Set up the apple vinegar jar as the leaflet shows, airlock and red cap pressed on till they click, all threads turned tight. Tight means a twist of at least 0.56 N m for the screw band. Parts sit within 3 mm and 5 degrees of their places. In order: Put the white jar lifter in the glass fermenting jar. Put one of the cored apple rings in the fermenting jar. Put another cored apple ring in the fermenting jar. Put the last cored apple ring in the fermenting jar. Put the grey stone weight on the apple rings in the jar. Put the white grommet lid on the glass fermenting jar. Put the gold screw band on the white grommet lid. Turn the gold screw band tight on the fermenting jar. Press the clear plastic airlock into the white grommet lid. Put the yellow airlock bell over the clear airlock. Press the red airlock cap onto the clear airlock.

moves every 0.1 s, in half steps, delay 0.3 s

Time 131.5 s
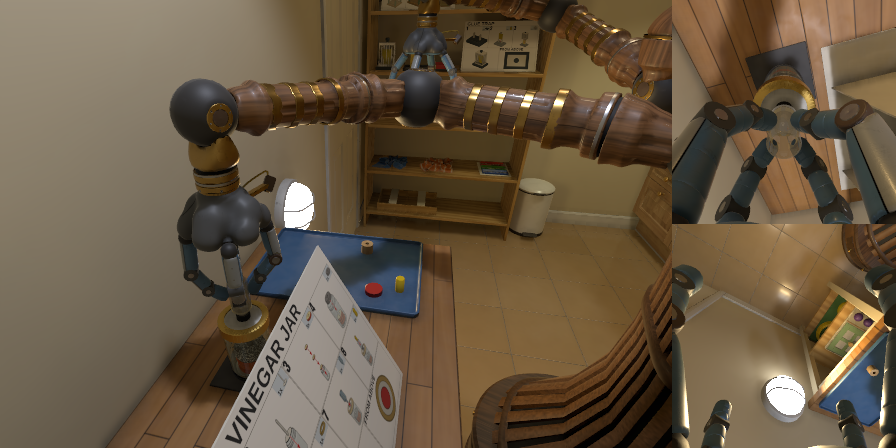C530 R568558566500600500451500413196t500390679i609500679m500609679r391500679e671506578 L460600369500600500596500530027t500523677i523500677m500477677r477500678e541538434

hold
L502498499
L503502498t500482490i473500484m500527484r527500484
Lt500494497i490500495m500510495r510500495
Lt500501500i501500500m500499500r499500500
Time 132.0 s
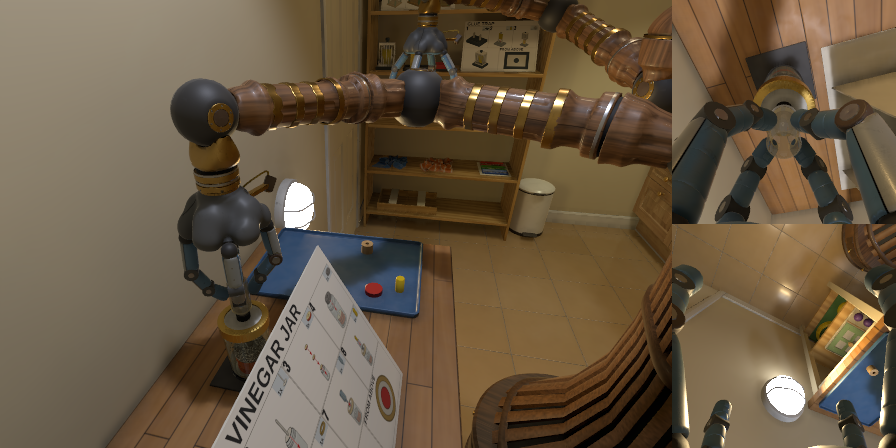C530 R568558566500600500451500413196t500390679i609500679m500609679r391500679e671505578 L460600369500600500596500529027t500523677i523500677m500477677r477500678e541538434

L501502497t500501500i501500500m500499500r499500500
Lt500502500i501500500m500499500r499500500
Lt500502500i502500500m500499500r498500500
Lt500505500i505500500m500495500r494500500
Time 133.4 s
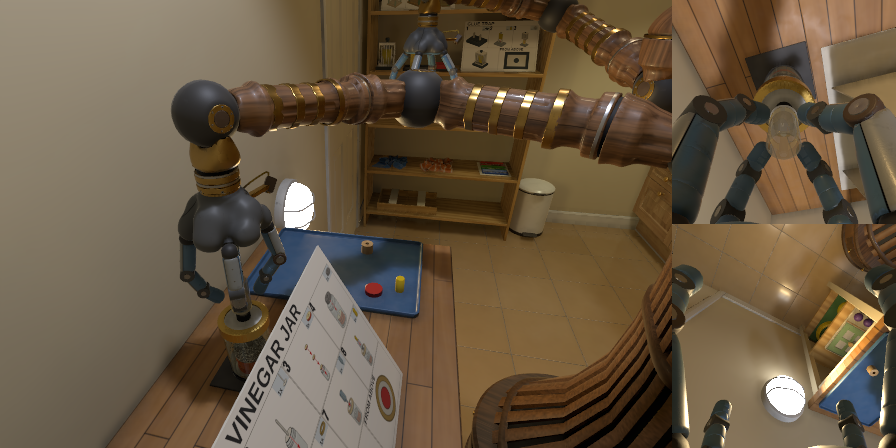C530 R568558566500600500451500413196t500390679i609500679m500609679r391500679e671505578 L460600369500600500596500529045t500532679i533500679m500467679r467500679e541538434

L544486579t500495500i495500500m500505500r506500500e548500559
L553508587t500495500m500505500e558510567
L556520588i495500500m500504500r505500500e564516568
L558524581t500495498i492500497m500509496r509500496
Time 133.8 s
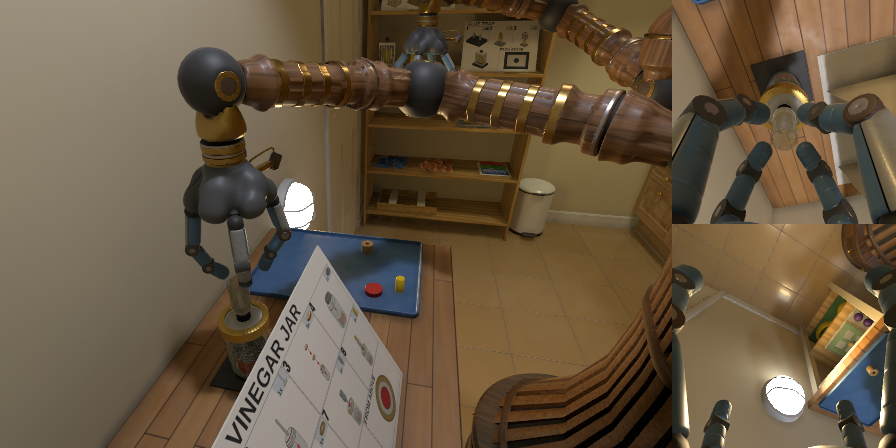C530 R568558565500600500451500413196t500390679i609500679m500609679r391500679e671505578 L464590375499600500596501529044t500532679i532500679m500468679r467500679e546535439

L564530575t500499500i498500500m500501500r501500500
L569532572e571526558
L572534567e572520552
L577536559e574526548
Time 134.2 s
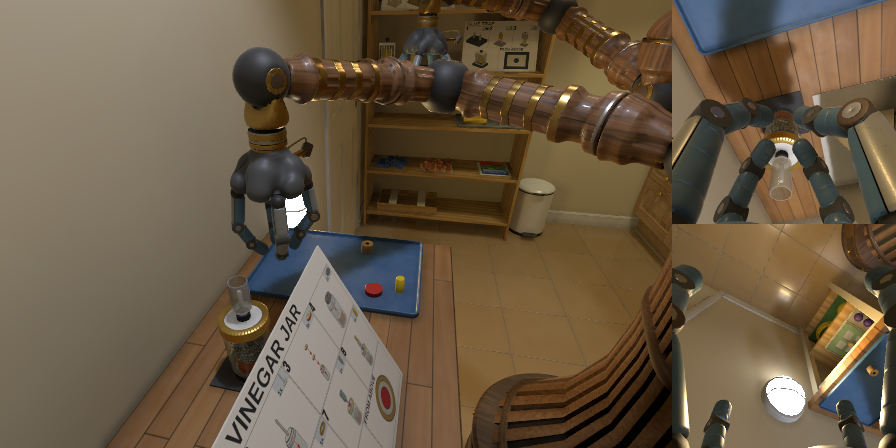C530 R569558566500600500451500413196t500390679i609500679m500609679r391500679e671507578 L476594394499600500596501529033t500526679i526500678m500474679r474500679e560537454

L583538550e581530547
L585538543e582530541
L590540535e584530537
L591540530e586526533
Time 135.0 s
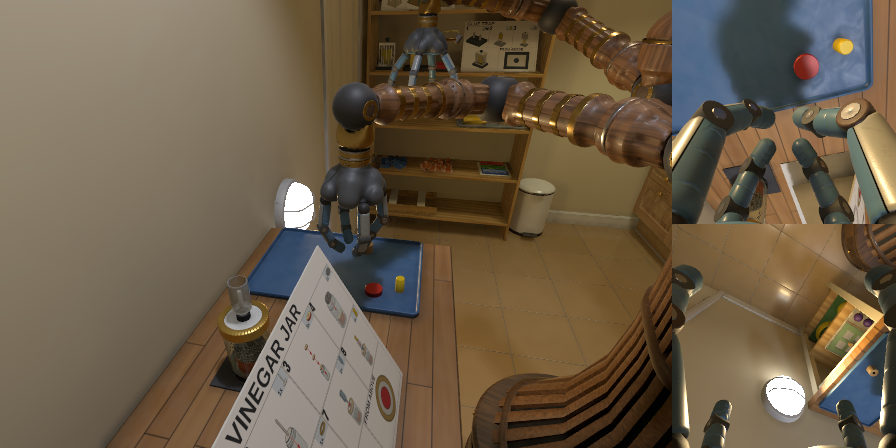C530 R569558566500600500451500413196t500390679i609500679m500609679r391500679e671507577 L511610418499600500596501529033t500526679i526500679m500474679r474500679e598548476

L566546508
L542540505
L520524501
hold
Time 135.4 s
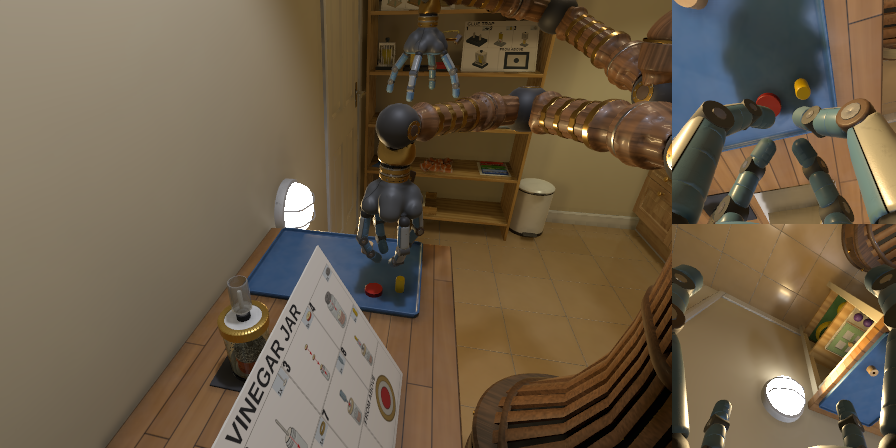C530 R569558566500600500451500413196t500390679i609500679m500609679r391500679e671506578 L531621423499600500596501529033t500526679i526500679m500474679r474500679e618555480

hold
hold
L502514496
L502530496
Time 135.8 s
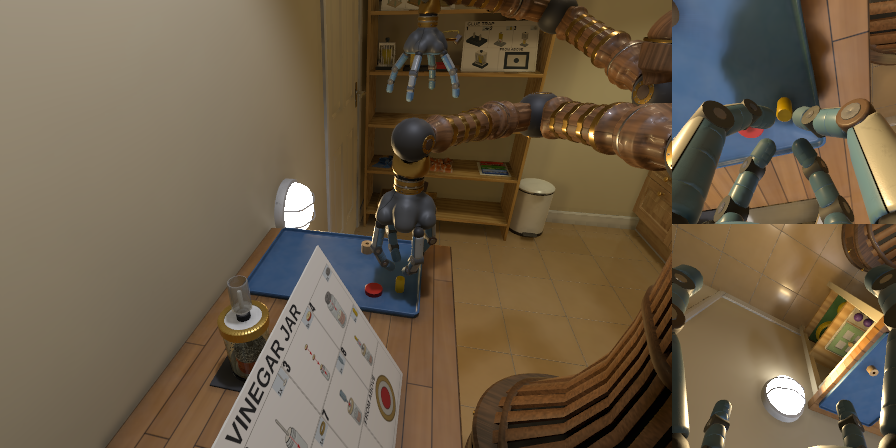C530 R568558566500600500451500413196t500390679i609500679m500609679r391500679e670506578 L537626424499600500596501529033t500526679i526500679m500474679r474500679e624559480

L501536497
L501534497
L501532497
L501526497
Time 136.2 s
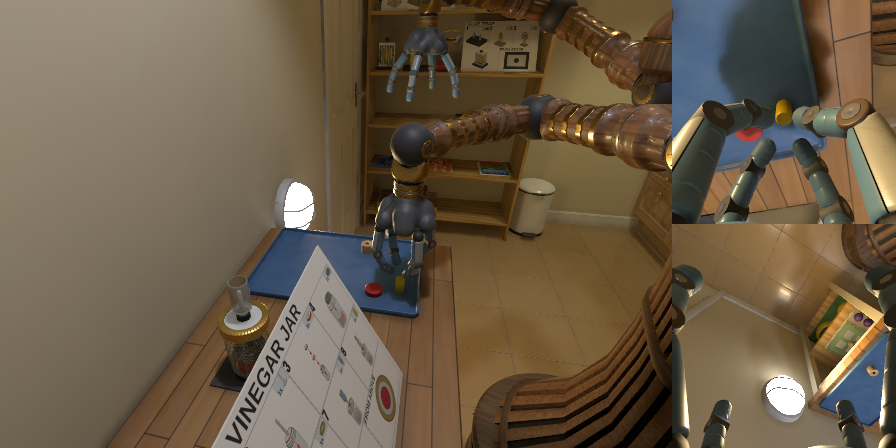C530 R569558566500600500451500413196t500390679i609500679m500609679r391500679e671506578 L537630423500600500596500529033t500526679i526500679m500474679r474500679e624561480

L501514497e496504498
L502504496e494494499
Le497496499
Lt500497500i498500500m500503500r503500500
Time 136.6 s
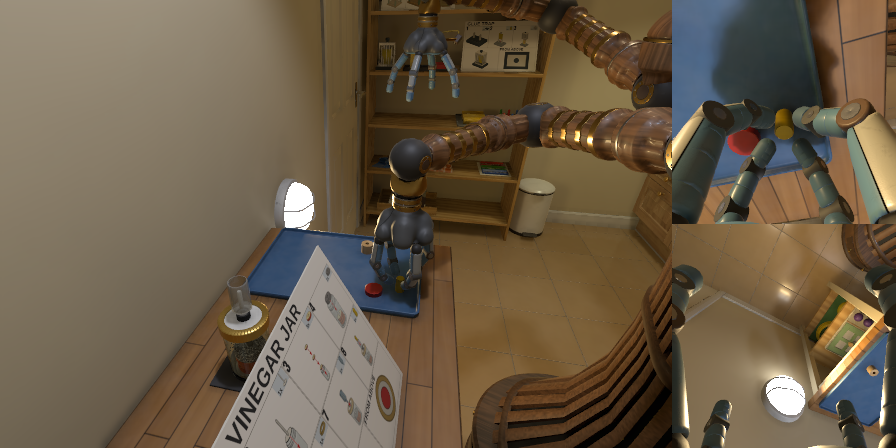C530 R569558566500600500451500413196t500390679i609500679m500609679r391500679e671506578 L537637423500600500596500529033t500526679i526500679m500474679r474500679e624565479

Lt500495500i496500500m500505500r505500500
Li495500500m500506500r506500500
Lt500495500i495500500m500506500r506500500
Lt500495500i495500500m500506500r506500500
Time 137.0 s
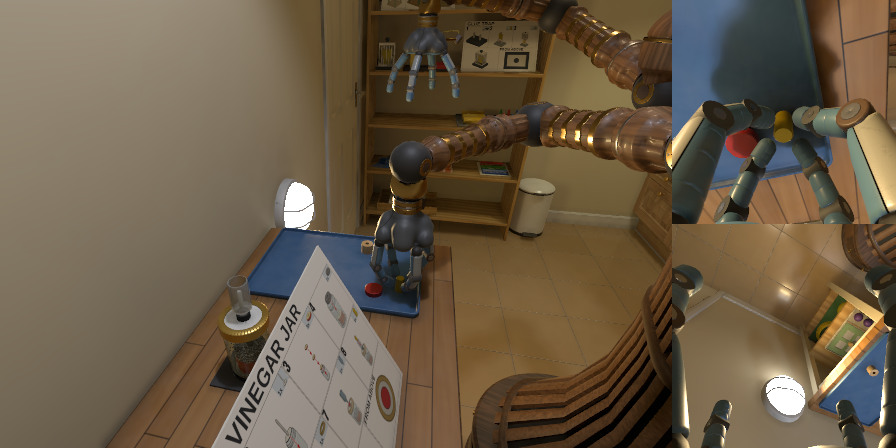C530 R569558566500600500451500413196t500390679i609500679m500609679r391500679e671506578 L537637423500600500596500529032t500526679i526500679m500474679r474500679e624564479

Lt500495500i495500500m500506500r506500500
Lt500500499i498500500m500501499r506500499
Lt500497498i496500498m500506497r505500497
Lt500493496i491500494m500511494r510500494
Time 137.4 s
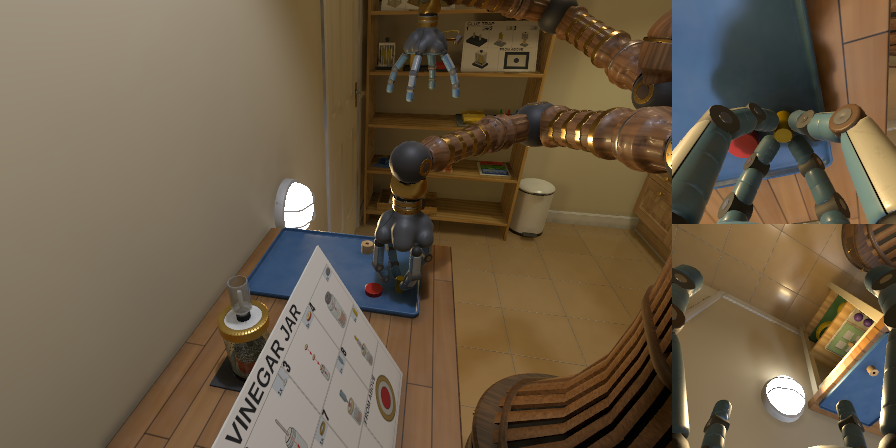C530 R569558566500600500451500413196t500390679i609500679m500609679r391500679e671506578 L537637423500600500596500529020t500519679i520500679m500480680r481500680e624564479

Lt500490495i486500492m500515492r513500492
Lr513500492
hold
hold
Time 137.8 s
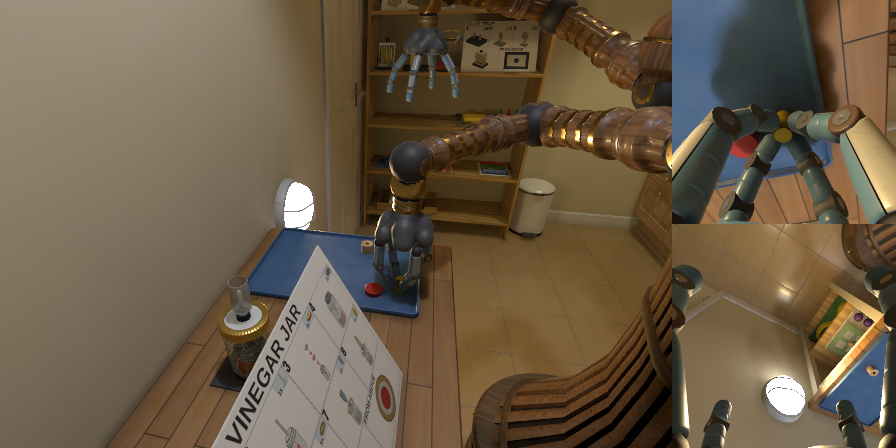C530 R569558566500600500451500413196t500390679i609500679m500609679r391500679e671506578 L537637423500600500596500529018t500519679i519500679m500482679r483500679e624564479

L494472495
L485446489
L465432473
L444430461
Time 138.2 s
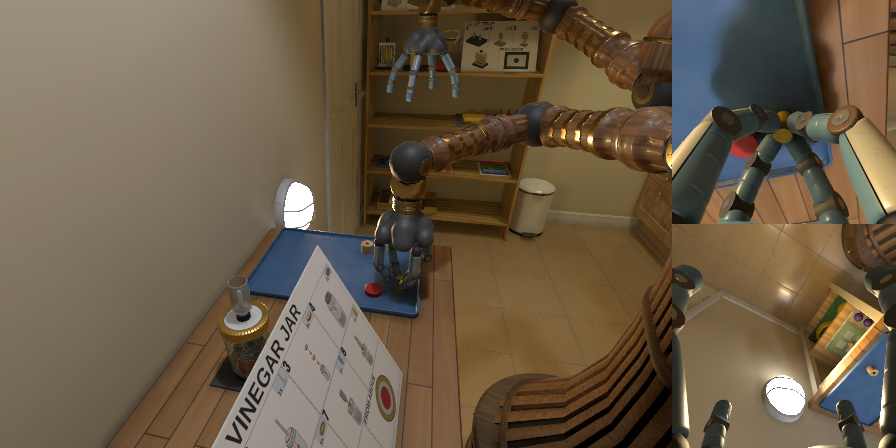C530 R569558566500600500451500413196t500390679i609500679m500609679r391500679e671506578 L537637423500600500596500529016t500518678i519500678m500482679r483500679e624564479

L428434455e402460485
L423438456
L418440459
L418442462
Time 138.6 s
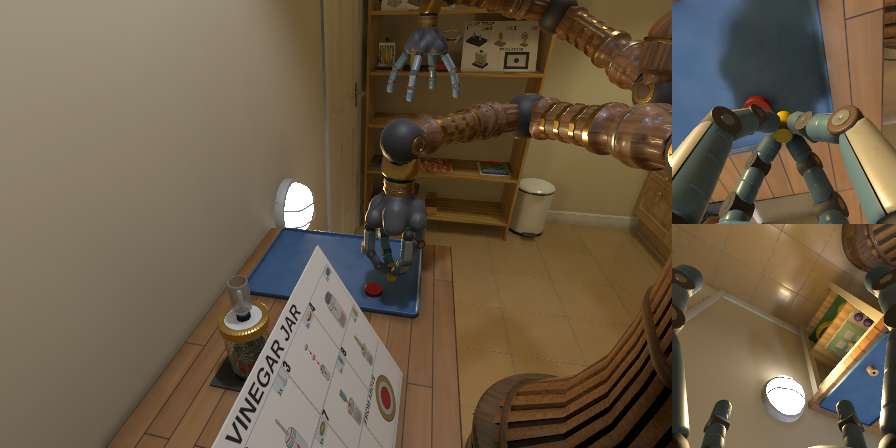C530 R569558566500600500451500413196t500390679i609500679m500609679r391500679e671506578 L529624419500600500596501529016t500518678i519500678m500482679r483500679e614558479

L416444466
L412446468e415462464
L411448469
L411452469
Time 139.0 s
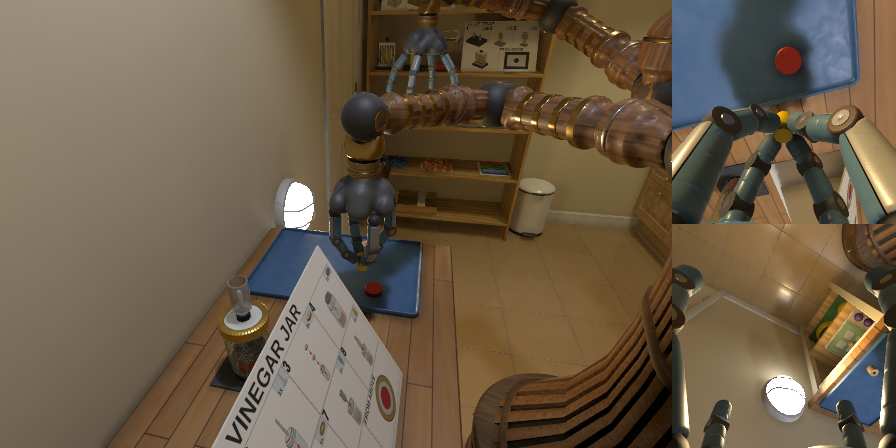C530 R568558566500600500451500413196t500390679i609500679m500609679r391500679e671506578 L511611410500600500596500529016t500518678i519500678m500482679r483500679e593550474

L411452466
L412452463e423466444
L416452456
L421454445
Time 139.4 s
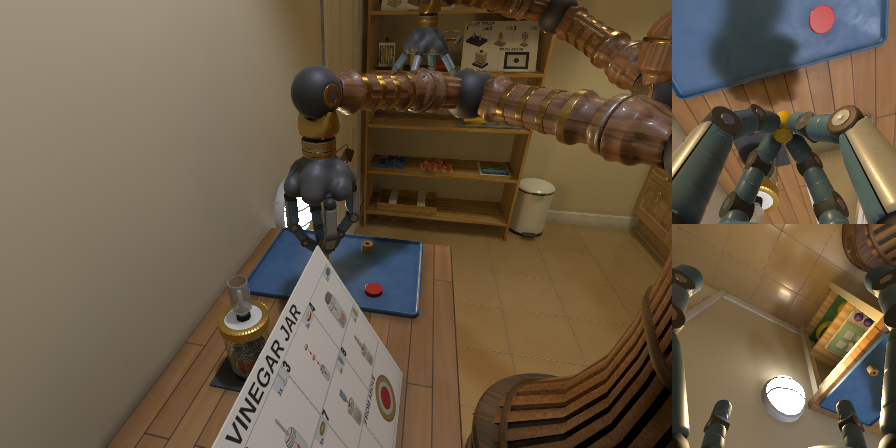C530 R569558566500600500451500413196t500390679i609500679m500609679r391500679e671506578 L491599404501600500596499529016t500518678i519500678m500482679r483500679e574542465

L431458431m501514493r512501494
L443462418e433472427
L458468407
L470474404
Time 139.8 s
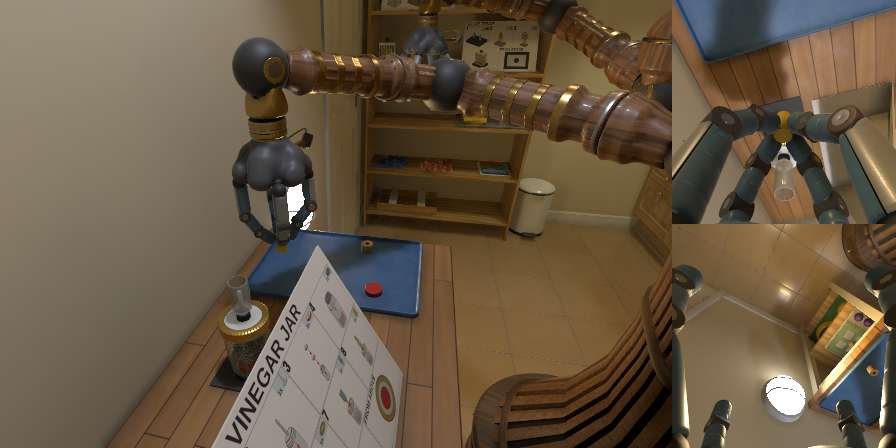C530 R569558566500600500451500413196t500390679i609500679m500609679r391500679e671506578 L472589395501600499596499530016t500518678i519500678m500482679r483500679e558535452

L482490418
L490502439e474498462
L496506469e486498480
Le493506493
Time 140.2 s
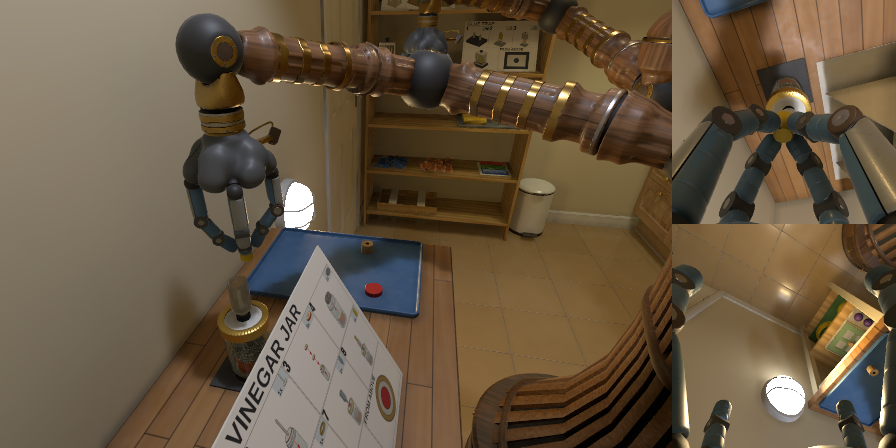C530 R569558566500600500451500413196t500390679i609500679m500609679r391500679e671506578 L462582376501600500596499529016t500518678i519500678m500482679r483500679e544530436

hold
hold
hold
hold
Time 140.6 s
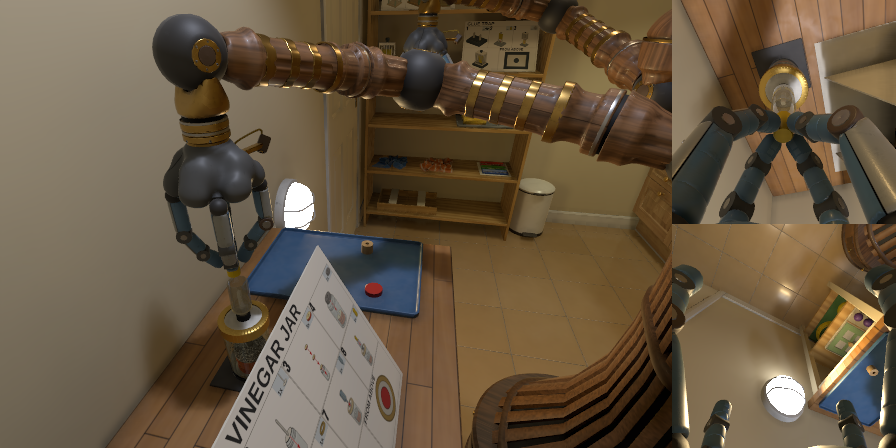C530 R568558565500600500451500413196t500390679i609500679m500609679r391500679e671506578 L460582368500600500596500529016t500518678i519500678m500482679r483500679e541530431

L502518499
L503536501
L503544501
L502538499e498520501
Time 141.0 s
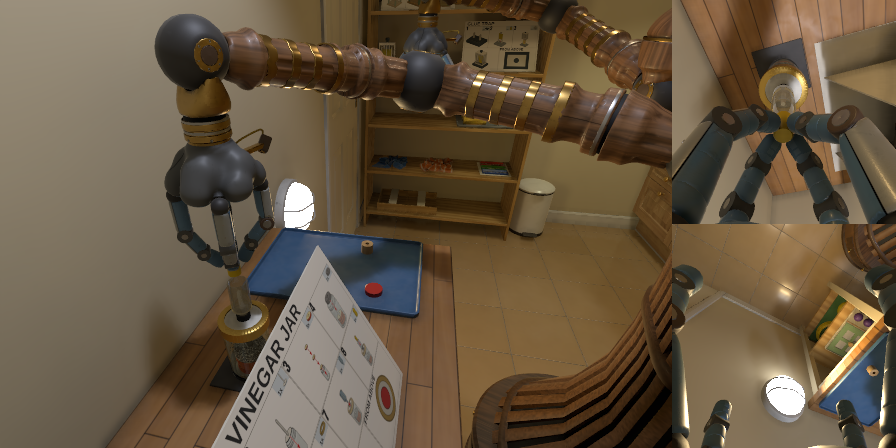C530 R568558566500600500451500413196t500390679i609500679m500609679r391500679e671506578 L460582368500600500596500529016t500518678i519500678m500482679r483500679e541530432

L501522497
hold
hold
L503500498
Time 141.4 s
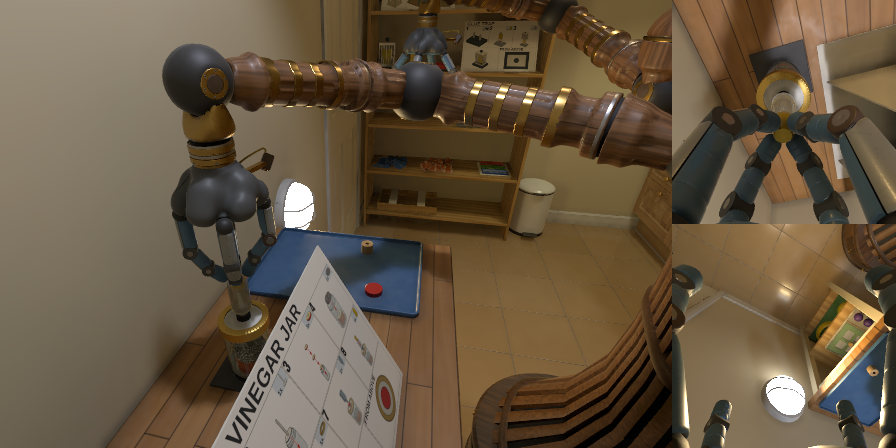C530 R568558566500600500451500413196t500390679i609500679m500609679r391500679e671506578 L460591369500600500596500529016t500518678i519500678m500482679r483500679e541535433

L502500499t500493497i490499495m501511494r509501495
Lt500498499i497500498m500504498r503500498
Lt500501500i501500500m500499500r499500500
Lt500501500i501500500r499500500
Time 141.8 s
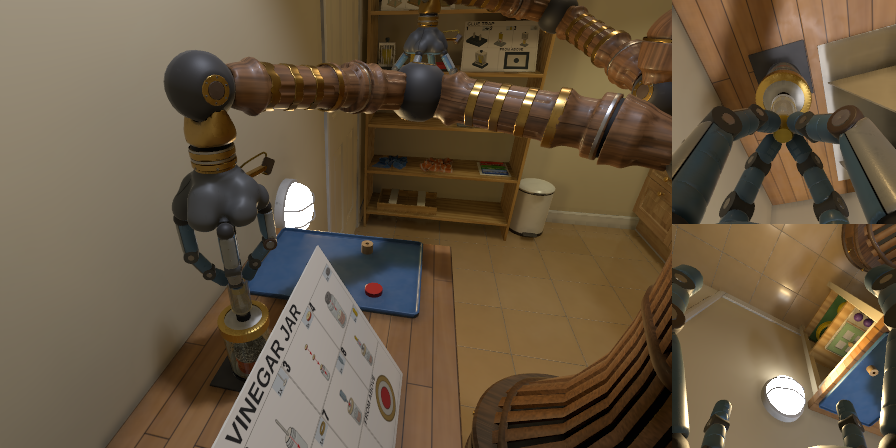C530 R569558566500600500451500413196t500390679i609500679m500609679r391500679e671506578 L460592369500600500596500529016t500518678i519500678m500482679r483500679e541535433

Lt500502500i502500500m500498500r498500500
Lt500502500i502500500m500498500r498500500
Lt500506500i506500500m500493500r493500500
Lt500508500i508500500m500491500r491500500
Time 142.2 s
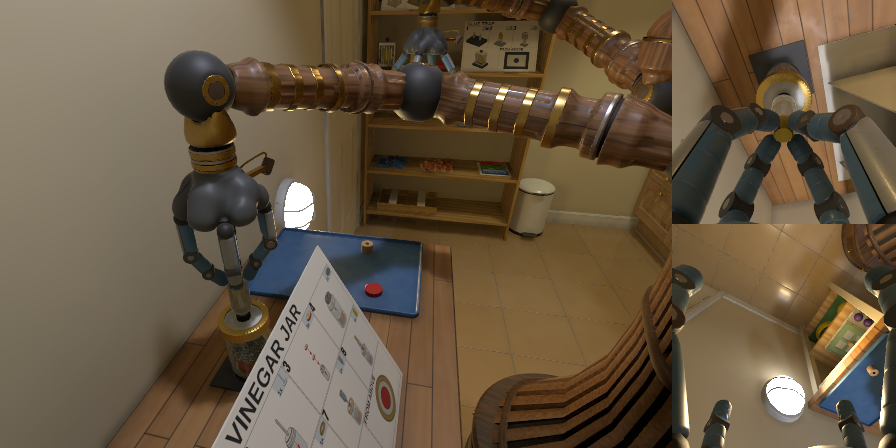C530 R568558566500600500451500413196t500390679i609500679m500609679r391500679e671506578 L460592369500600500596500529020t500520679i520500679m500481680r481500679e541535433

Li506500500
hold
Lm500498500
hold
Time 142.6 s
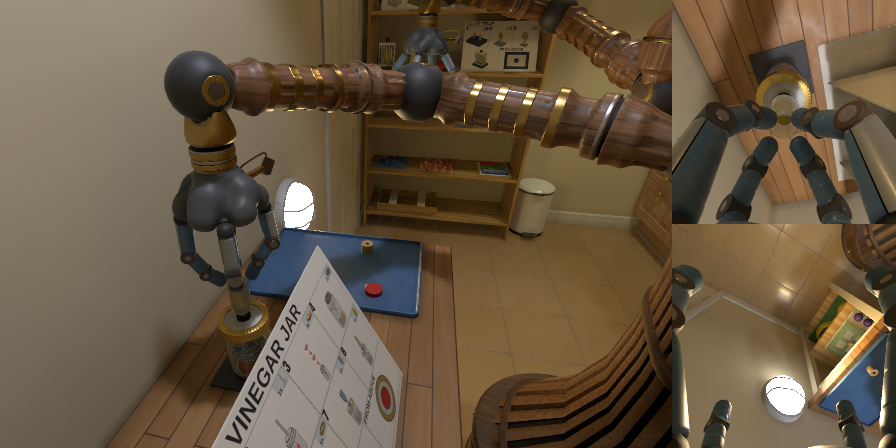C530 R568558566500600500451500413196t500390679i609500679m500609679r391500679e671506578 L460592369500600500596500529030t500525679i525500679m500476679r476500679e541535433

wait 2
L505476507
L509458520t500502500i503500500m500498500r497500500
L522470553t500507500i508500500m500493500r493500500e525488533
L531496581e543498555
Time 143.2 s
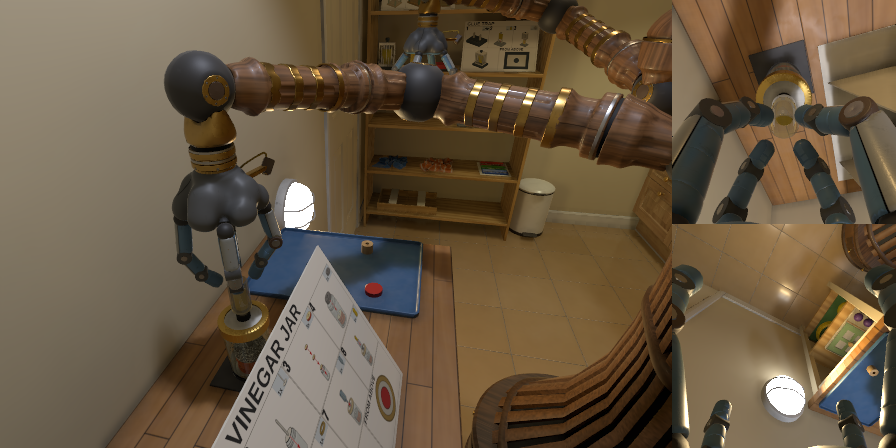C530 R568558566500600500451500413196t500390679i609500679m500609679r391500679e671506578 L460592369500600500596500529038t500529679i528500679m500471679r472500679e541535433

L536518592
L540532589
L545542583
L549544575e558526557
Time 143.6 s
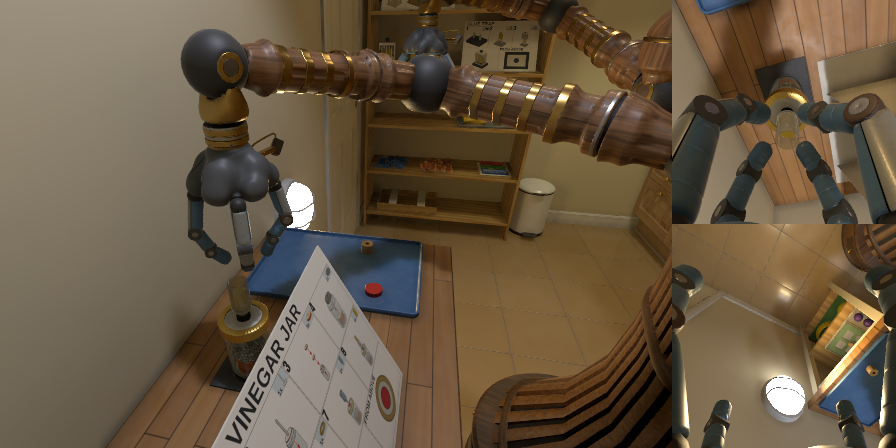C530 R569558565500600500451500413196t500390679i609500679m500609679r391500679e671506578 L464587380499600500596501529049t500534679i534500679m500466679r467500679e547533441

L555548569
L560552563
L567554556
L570554549e565534542
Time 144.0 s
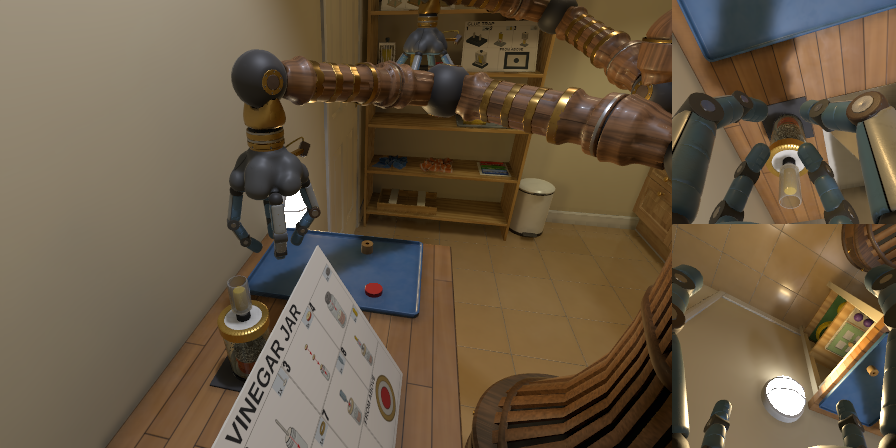C530 R568558566500600500451500413196t500390679i609500679m500609679r391500679e671506578 L474595399499600500596501529052t500536679i536500679m500464679r465500679e561539455

L574556541e569526540
L579556533
L582556528
L583554525
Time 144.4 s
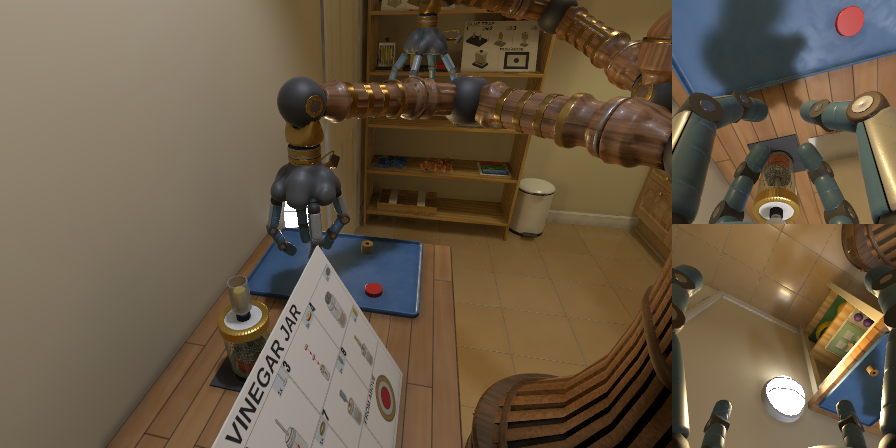C530 R569558566500600500451500413196t500390679i609500679m500609679r391500679e671506578 L488607412499600500596501530052t500536679i536500679m500464679r465500679e577546466

L584554520
L582552517e571530519
L567544512501500497500
L549530508
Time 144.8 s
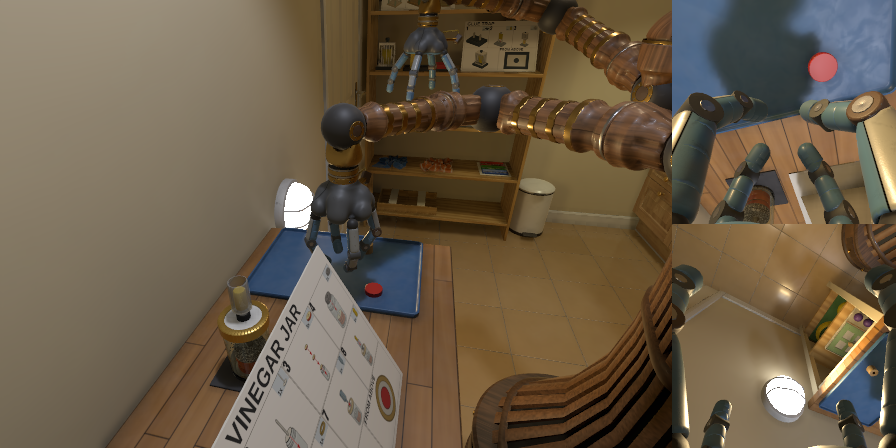C530 R569558566500600500451500413196t500390679i609500679m500609679r391500679e671507577 L506620419499600500596501529052t500536679i536500679m500464679r465500679e594554474

L526516502
hold
hold
hold
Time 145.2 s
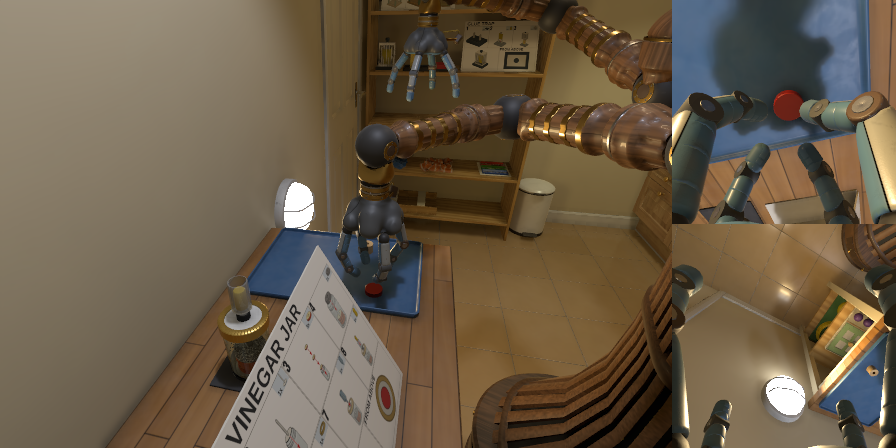C530 R569558566500600500451500413196t500390679i609500679m500609679r391500679e671506578 L521629422499600500596501529052t500536679i536500679m500464679r465500679e609560478

L501518497
L501536497
L499542496
L499540496
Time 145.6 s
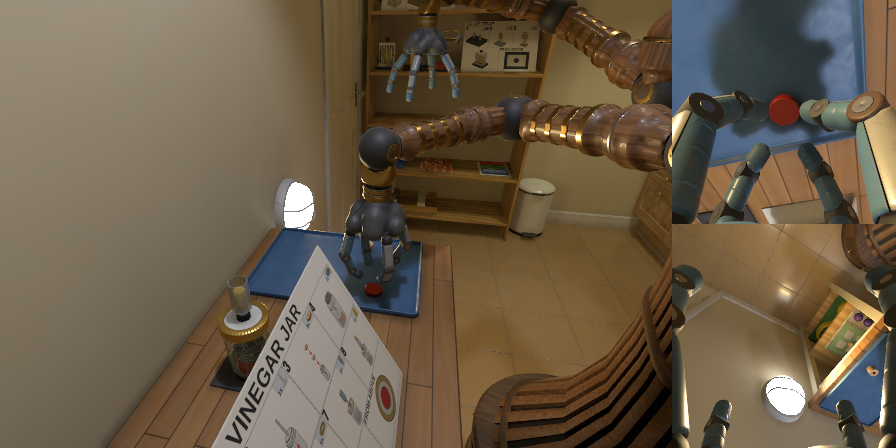C530 R568558566500600500451500413196t500390679i609500679m500609679r391500679e671506578 L521630422500600500596500529052t500536679i536500679m500464679r465500679e609560478

L502538496e498514497
L502530496e499510498
L502516499
hold
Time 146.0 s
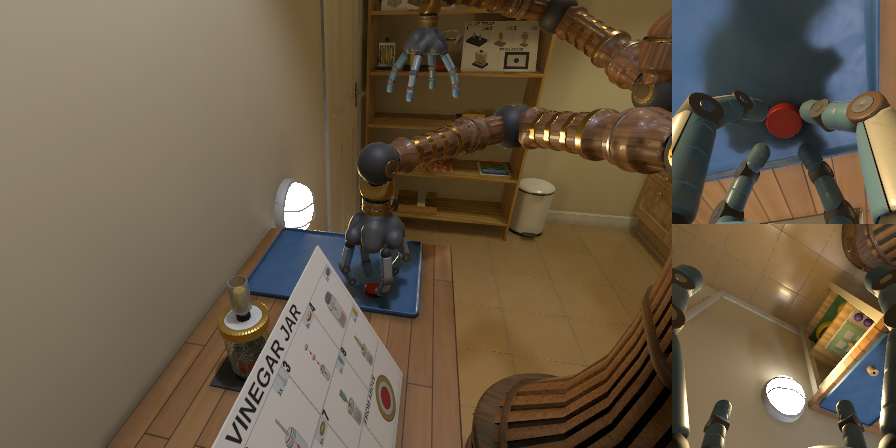C530 R569558566500600500451500413196t500390679i609500679m500609679r391500679e671506578 L521638422500600500596500529052t500536679i536500679m500464679r465500679e609565477

hold
L501502497t500497500i497500500m501503500r503500500
Lt500495500i495500500m501506500r506500500
Lt500494500
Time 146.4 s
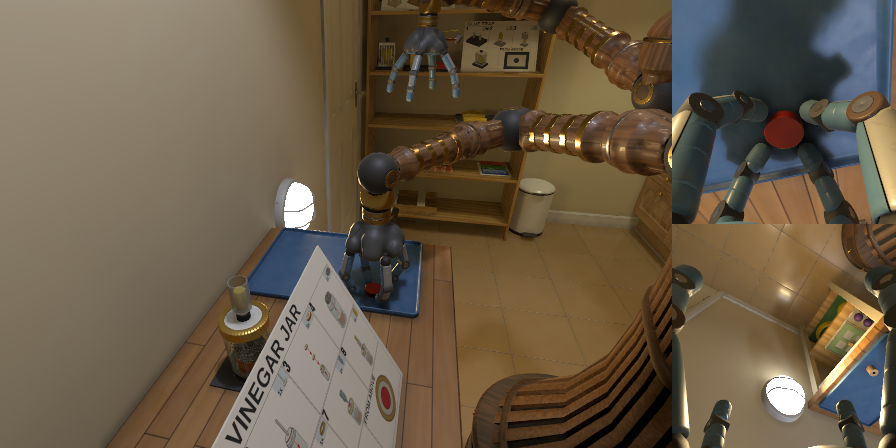C530 R569558566500600500451500413196t500390679i609500679m500609679r391500679e671506578 L521642422500600500596500530052t500536679i536500679m500464679r464500679e609566477

Lt500495500i495500500m500506500r506500500
Lt500495500i495500500m500507499r506500500
Lt500495500i495500500m500507499r506500500
Lt500494500i499500500m500507499r501500499
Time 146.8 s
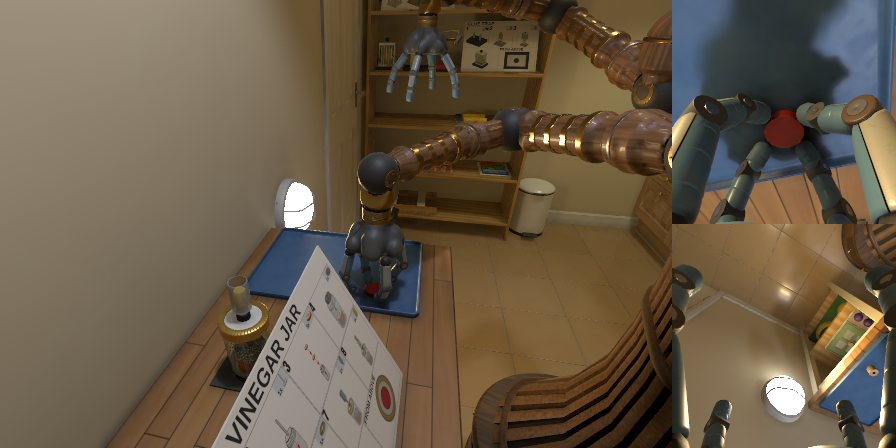C530 R568558566500600500451500413196t500390679i609500679m500609679r391500679e671506578 L521642422500600500596500530045t500531679i532500679m500466680r469500679e609566477

Lt500496498i494500497m500506497r507500497
Lt500489494i483500491m500518491r518501491
Lt500482489i473500485m500528484r528501485
Lt500480489i471500484m500530483r530501483
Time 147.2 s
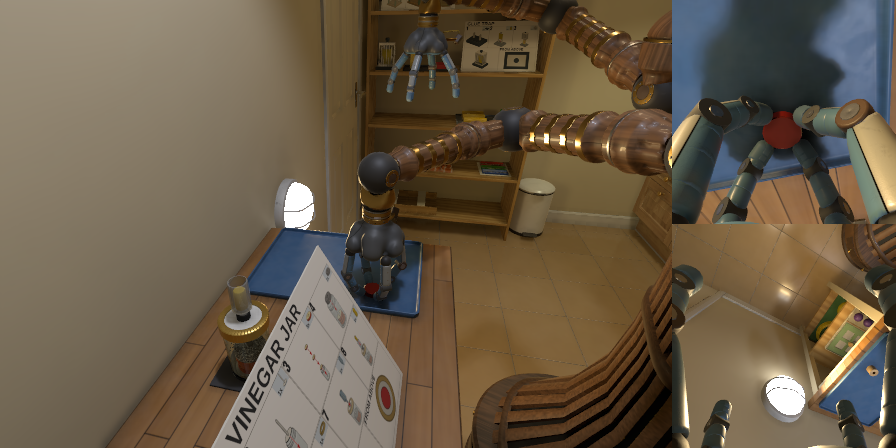C530 R569558566500600500451500413196t500390679i609500679m500609679r391500679e671506578 L521642422500600500596500529038t500527680i530500680m500469680r472500680e609566477

hold
Lr529500483
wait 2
L496474498
L489444495
L469422490
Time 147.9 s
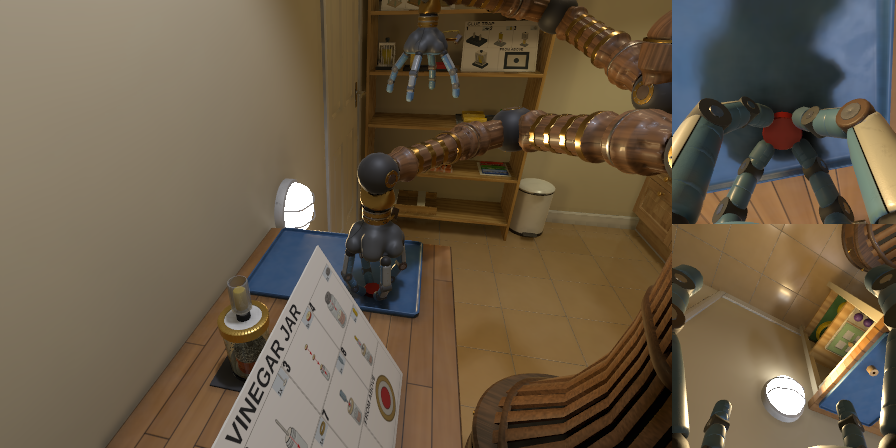C530 R569558566500600500451500413196t500390679i609500679m500609679r391500679e671506578 L521642422500600500596500530035t500525678i528500678m500471679r474500679e609566477

L447416486e440450490
L429420481
L420426475
L418432472
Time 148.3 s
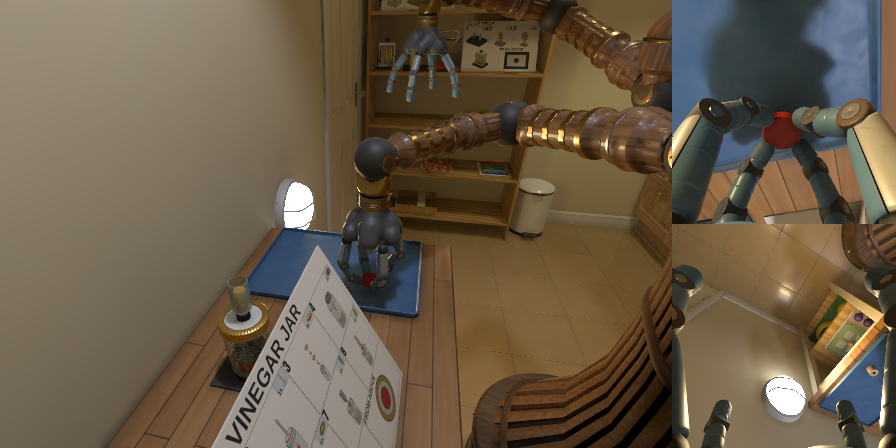C530 R569558566500600500451500413196t500390679i609500679m500609679r391500679e671506578 L518632421500600500596500529035t500525678i528500678m500471679r474500679e606562477

L418436469
Re493502500 L420438461e417462460
L421440452e416460456
Re493504500 L424442446e419464449
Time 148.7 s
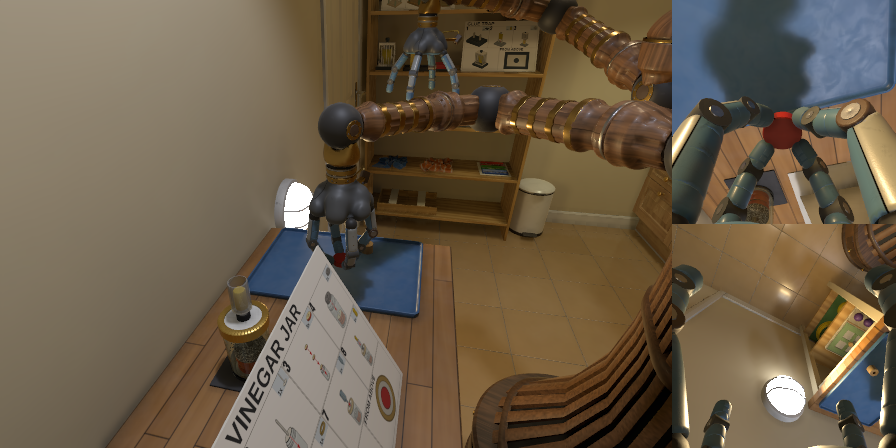C530 R568558566500600500451500413196t500390679i609500679m500609679r391500679e671506578 L501616417501600500596500529035t500525678i528500678m500471679r474500679e589552472

L428444438e421470445
L437446429e427472443
L443450420e428470438
L450454413e429472432
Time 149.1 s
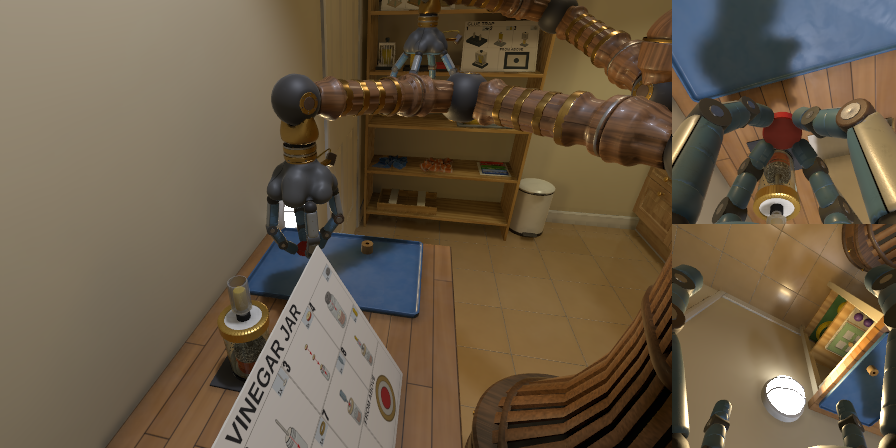C530 R569558566500600500451500413196t500390679i609500679m500609679r391500679e671506578 L483603408501600500596499529035t500525678i528500678m500471679r474500679e571543462

L455456407e436474432
L462464402e441482431
L465470403e445486431
L473488419e454496440
